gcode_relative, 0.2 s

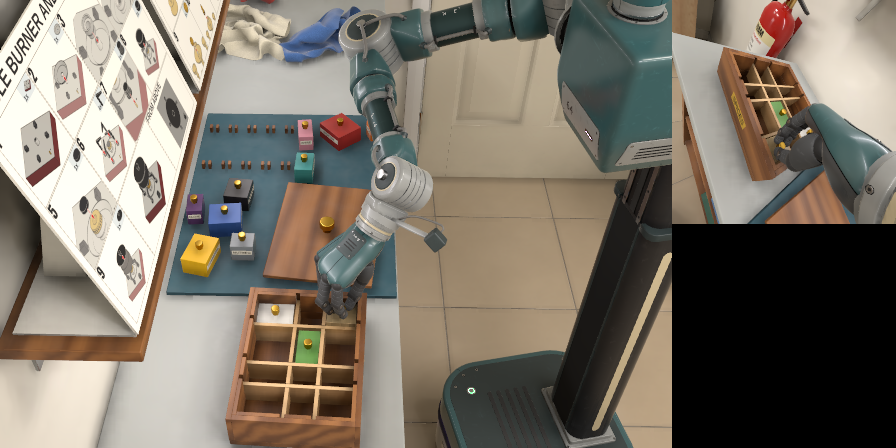R 486 103 74, 8 2 -100, 89 46 8, 4, tips 15 37 124, 23 54 125, 6 58 125, -10 40 61, -20 38 56. Base. Camera 647 893 1043, -13 -70 -70, -98 19 0

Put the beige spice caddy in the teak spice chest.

G91 G1 X0.1 Y0.3 Z-4.6 A0.0 B0.0 C0.0 S0.0
